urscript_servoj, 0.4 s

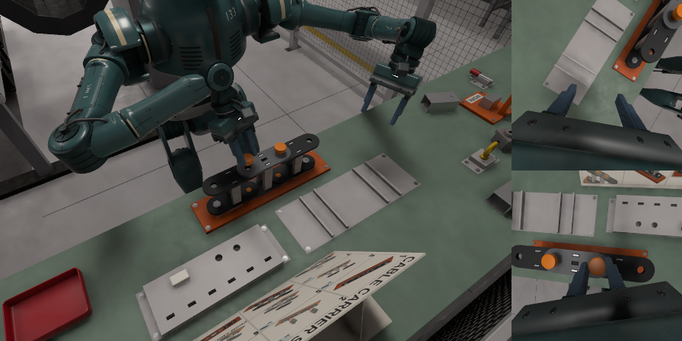R joints 84 33 -77 126 -110 94 72, 399 -60 174, 36 12 -92, 31 -95 0, 30. L joints 57 63 -39 100 -86 96 -39, 466 314 187, 13 -36 -92, -94 -34 0, 72. Torso joints 408. Base. Camera 861 -312 746, -55 33 -77, 52 85 -1
servoj([1.4666, 0.5726, -1.3457, 2.2054, -1.9195, 1.6455, 1.2621]) # right
rq_move(185) # right
servoj([0.9984, 1.1083, -0.6720, 1.7448, -1.4998, 1.6705, -0.6724]) # left
rq_move(89) # left
set_torso([0.408])
set_base([0.000, 0.000, 0.0000])

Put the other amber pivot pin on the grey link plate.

servoj([1.4511, 0.5606, -1.3625, 2.2129, -1.9452, 1.6362, 1.2717]) # right
rq_move(208) # right
